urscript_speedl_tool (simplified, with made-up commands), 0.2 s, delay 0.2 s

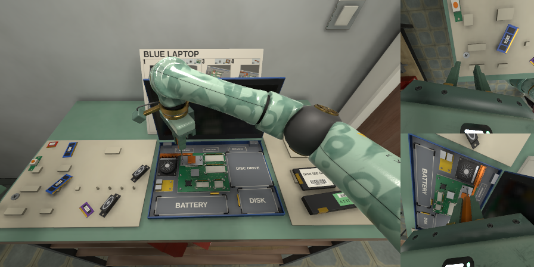R -59 398 330, 1 100 0, -55 0 84, 16. L -535 425 205, 0 100 0, 96 0 -28, 32. Base. Head -1 47. Camera 508, 0 73 68, 100 0 0

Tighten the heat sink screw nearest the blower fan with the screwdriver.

right: speedl(in_tool([0.002, 0.001, 0.003, 0.03, 0.01, 1.92]), a=5)
right: rq_move(230)
left: speedl(in_tool([0.000, 0.000, 0.000, 0.00, 0.00, 0.00]), a=5)
left: rq_move(182)
set_base([0.000, 0.000, 0.00])
set_head([0.00, 0.00])
